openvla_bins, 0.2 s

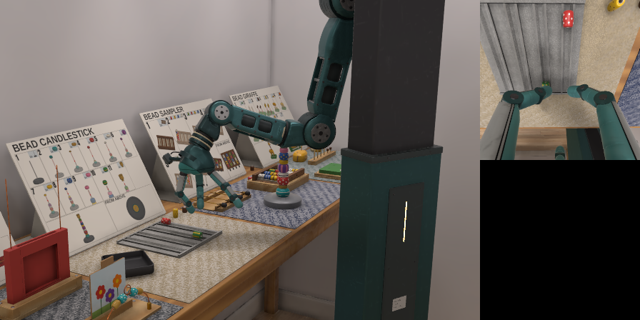R -103 119 1610, 5 98 21, 85 -15 50, 91, tips 0 -24 152, 20 12 152, -100 58 134. Base. Camera 560, 1 -97 -23

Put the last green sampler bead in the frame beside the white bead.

130 146 110 128 128 128 158 128 128 128 128 128 128 128 128 128 128 128 128
